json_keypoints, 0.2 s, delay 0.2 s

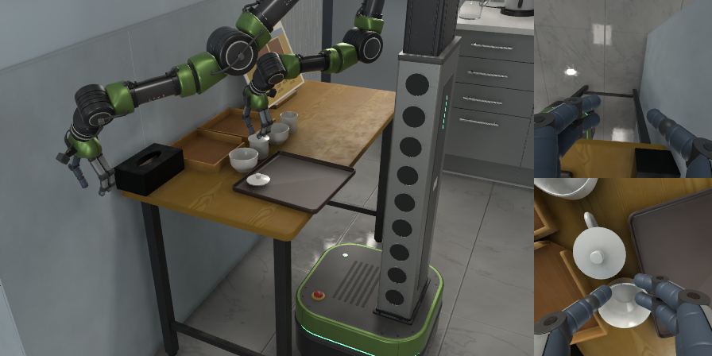R 379 138 113, 0 0 -100, -97 25 0, 25, tips 0 -21 146, 12 21 147, -12 21 147. L 520 713 171, -2 -4 -100, 100 -1 -2, 52, tips 0 36 145, 12 -33 146, -12 -33 146. Base. Camera -438 1542 826, 43 -77 -48, -88 -47 -3
{"right": {"points": [378.2, 137.9, 232.8, 400.4, 132.6, 112.8, 356.9, 143.9, 112.7], "thumb": [0.0, -21.4, 145.6], "index": [11.5, 20.7, 146.5], "middle": [-11.5, 20.6, 146.5]}, "left": {"points": [522.7, 718.2, 290.8, 555.7, 713.0, 170.1, 483.7, 714.0, 171.8], "thumb": [0.0, 35.7, 144.9], "index": [11.5, -33.4, 146.1], "middle": [-11.5, -33.4, 146.1]}, "base": [0.0, 0.0, 0.000]}

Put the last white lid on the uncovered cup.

{"right": {"points": [325.4, 233.4, 224.0, 348.6, 227.8, 104.0, 302.6, 239.7, 104.0], "thumb": [0.0, -23.0, 145.6], "index": [11.5, 22.1, 146.5], "middle": [-11.5, 22.1, 146.5]}, "left": {"points": [522.6, 718.6, 290.6, 555.8, 713.3, 169.8, 483.6, 714.3, 171.6], "thumb": [0.0, 36.0, 144.9], "index": [11.5, -33.5, 146.1], "middle": [-11.5, -33.3, 146.1]}}
